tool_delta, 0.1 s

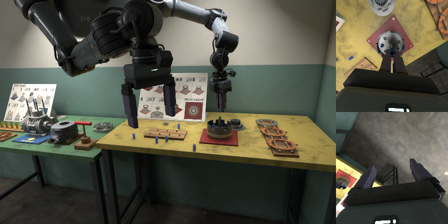R -42 156 480, 4 100 0, -79 3 -62, 94. L 234 274 956, 9 99 5, 44 0 -90, 12. Base. Camera 431, -1 29 96, 100 4 0

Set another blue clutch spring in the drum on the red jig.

R500500500500500500500 L517499538499500505488 B500500500
